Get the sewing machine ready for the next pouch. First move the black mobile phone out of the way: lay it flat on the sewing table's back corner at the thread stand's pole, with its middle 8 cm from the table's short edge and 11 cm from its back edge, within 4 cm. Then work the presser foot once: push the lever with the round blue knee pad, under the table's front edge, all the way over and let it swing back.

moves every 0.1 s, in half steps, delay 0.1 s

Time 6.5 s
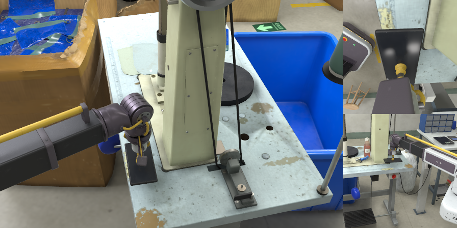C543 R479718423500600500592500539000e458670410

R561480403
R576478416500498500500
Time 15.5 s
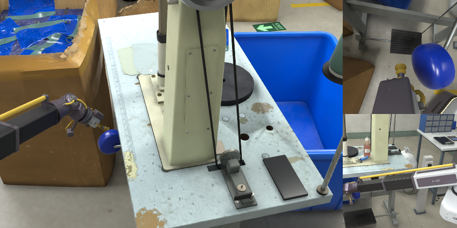C543 R438783520564577509545473415040e399738494

R508508500
hold
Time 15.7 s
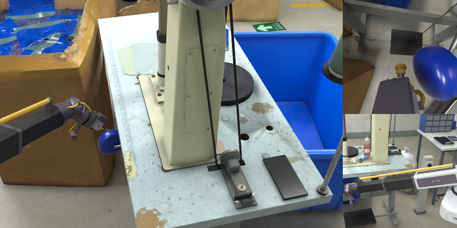C543 R440785520563577509544473415040e400739495

hold
hold
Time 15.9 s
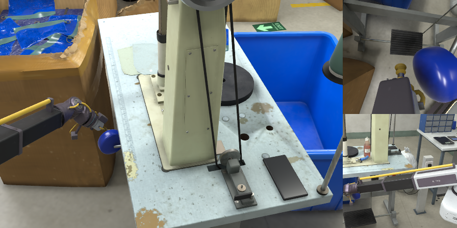C543 R440785520563577509545473415040e400739494

R503500482498500500500
R506502462496500498500
R509508448486500497500
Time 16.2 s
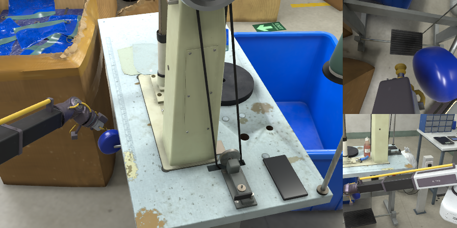C543 R440786517564577508544472415040e400739492

R509514448476500495500
R511518444466500492500
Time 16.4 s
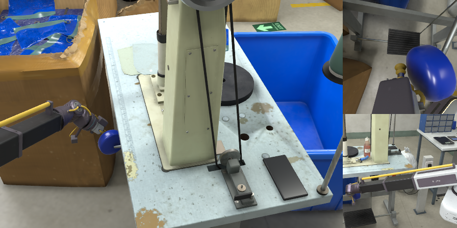C543 R441786513564576505544468416040e400740490

R513516443462500490500
R515512445464502492500
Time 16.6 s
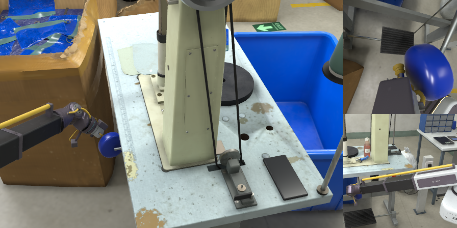C543 R441788509567575496544457421040e400743490

R515508449468502492500
R512504457476502495500
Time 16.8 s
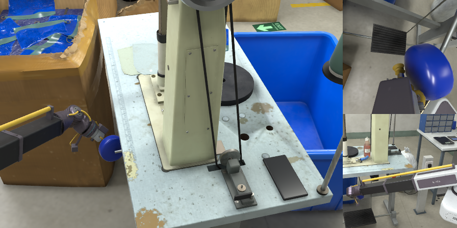C543 R442790505568572488543447426040e400745490

R510500464482502495500
R507498474490502497500
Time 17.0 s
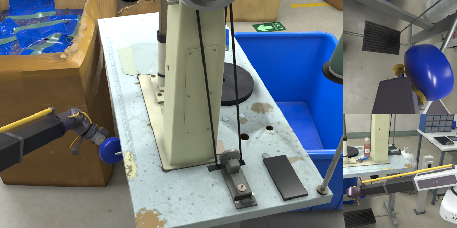C543 R443790502570570483542441431040e400746489

hold
hold
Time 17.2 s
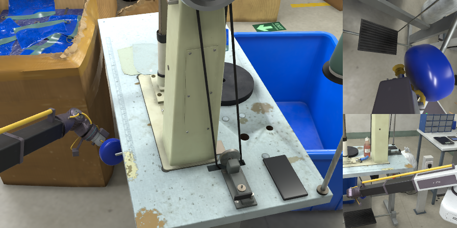C543 R443791502570569481541439432040e400747490

R502492492508502502500
R500490506516502503500
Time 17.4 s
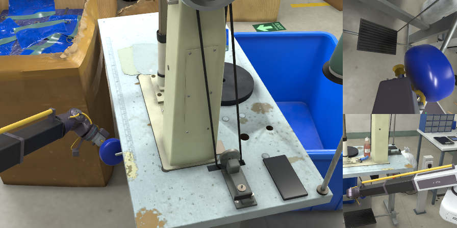C543 R443791501570569481541439432040e400746490

R495486524528502505500
R492482538536502508500
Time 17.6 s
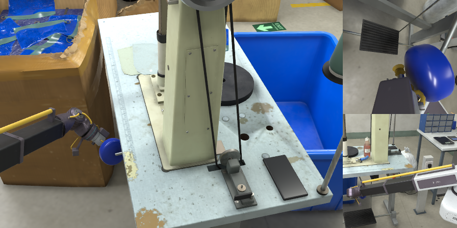C543 R443790503569571485542444429040e400745490

R490478542540502510500
R492476544540500508500
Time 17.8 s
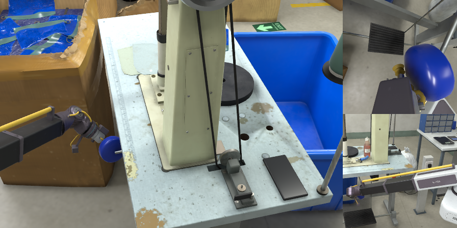C543 R442789508567574494543455422040e400742490

R488474537532500506500
R482470533522500505500
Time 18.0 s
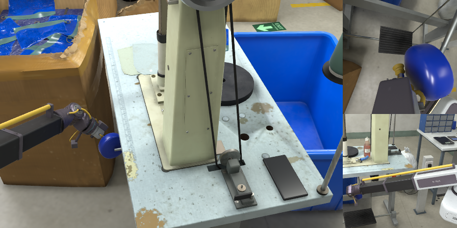C543 R441787512565576504544466417040e400739490

R465454522
R445436511
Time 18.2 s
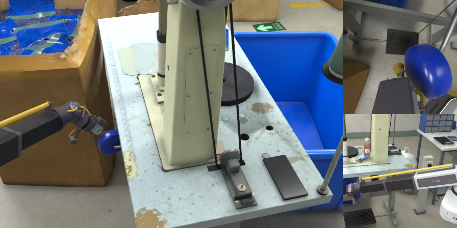C543 R439784515564577508545472415040e398736490

R430422502502500500500
R428420496
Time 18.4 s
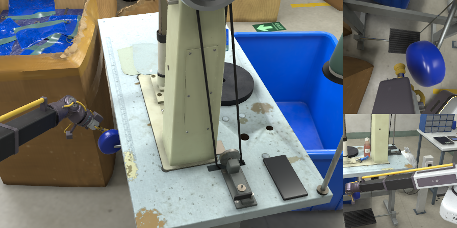C543 R431775516564577509545473415040e392729490

R430416494
R436422491
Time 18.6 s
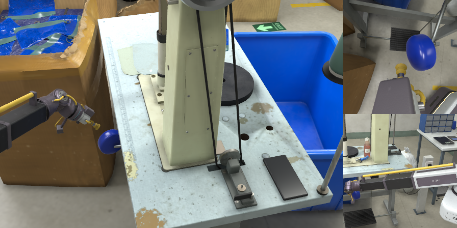C543 R426769516564577509545473415040e385722489

R448436493
R462454494
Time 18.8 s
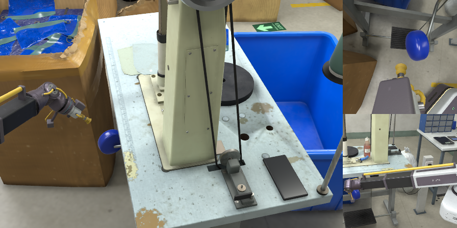C543 R419761515564577509545473415040e380716488

R482474497
hold
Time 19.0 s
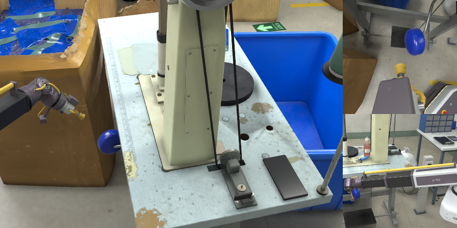C543 R416757515564577509545473415040e378713487

hold
hold
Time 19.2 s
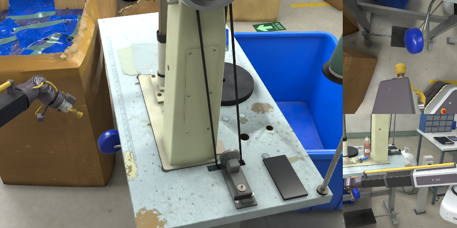C543 R416756514564577509545473415040e378713487

hold
hold
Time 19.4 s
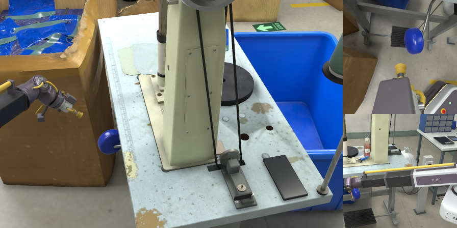C543 R416757514564577509545473415040e378713487

R500500500
hold
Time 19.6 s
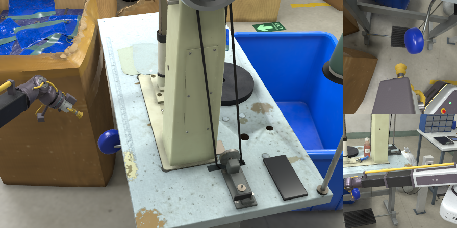C543 R416757514564577509545473415040e378713487

hold
hold
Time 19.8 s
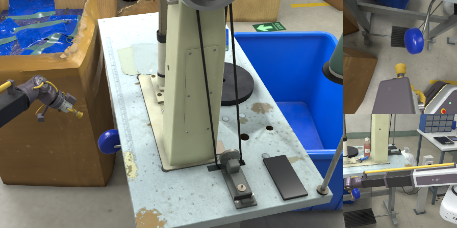C543 R416757514564577509545473415040e378713487

hold
hold
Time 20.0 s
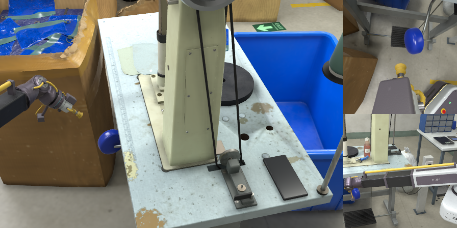C543 R416757514564577509545473415040e378713487

done
